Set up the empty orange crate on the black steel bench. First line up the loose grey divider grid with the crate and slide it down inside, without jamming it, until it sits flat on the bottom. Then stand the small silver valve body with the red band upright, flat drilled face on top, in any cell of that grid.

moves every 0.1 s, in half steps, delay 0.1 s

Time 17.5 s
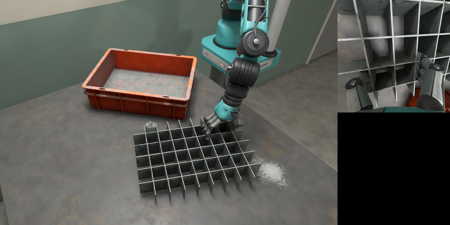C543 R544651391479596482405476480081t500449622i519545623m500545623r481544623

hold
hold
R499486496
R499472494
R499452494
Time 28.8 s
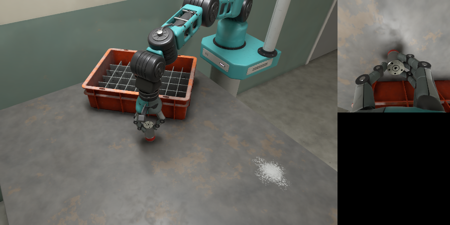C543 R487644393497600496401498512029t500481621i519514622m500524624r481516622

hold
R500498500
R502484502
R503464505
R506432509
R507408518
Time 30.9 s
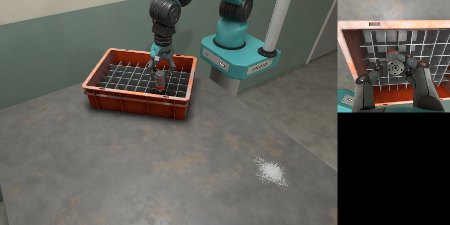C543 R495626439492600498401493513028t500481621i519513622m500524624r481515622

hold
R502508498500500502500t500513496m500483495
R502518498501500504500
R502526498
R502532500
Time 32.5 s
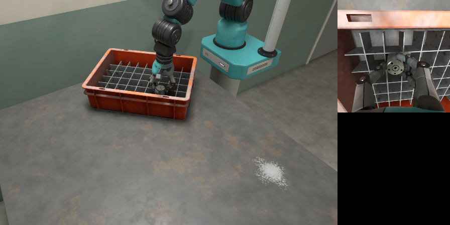C543 R495642439490600498401491513029t500480621i519513622m500524624r481515622

Rt500499500i500501500m500501500r500501500
hold
Rt500499500i500501500m500501500r500501500
Rt500499500i500501500r500501500
Rt500497500i500504500m500503500r500503500
Rt500493500i500511500m500506499r500510500
Rt500492500i500513501r500511501
Rt500494500i500510501m500502500
Rt500497500m500499500
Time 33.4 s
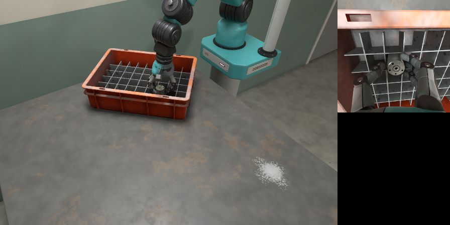C543 R495642439491600498401491513041t500474622i519522622m500530623r481523622

Rm500497500
R500498500t500498500i500503500m500499499r500502500
R500486500t500494500i500506500m500503500r500506500
R500472500t500491500i500509500m500508500r500509500
R500454500t500489500i500511500m500511500r500511500
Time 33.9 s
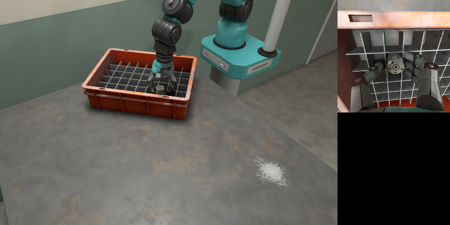C543 R495640439491600498401491513047t500469622i519530623m500530623r481530623

R502438500t500488500i500512500m500512500r500512500
R503420505t500490500i500509500m500509500r500509500
R508410510
R513412517
R516424520
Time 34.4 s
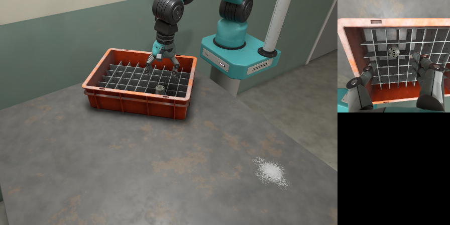C543 R496621441490600498401491513073t500456622i519543623m500543623r481543623

R515444517
R510464512
R505482505
R502494502
hold
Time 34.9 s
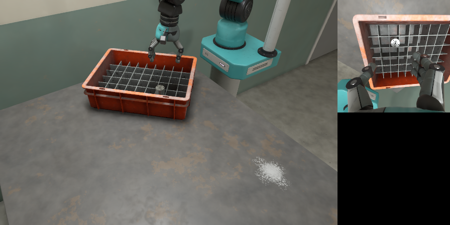C543 R499610444491600498401491513074t500455622i519544623m500544623r481544623

hold
hold
hold
hold
hold
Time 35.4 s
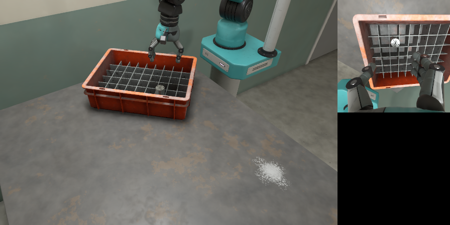C543 R499611444491600498401491513074t500455622i519544623m500544623r481544623

hold
hold
hold
hold
hold
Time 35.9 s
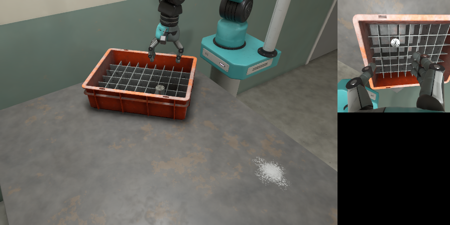C543 R499611444491600498401491513074t500455622i519544623m500544623r481544623

done
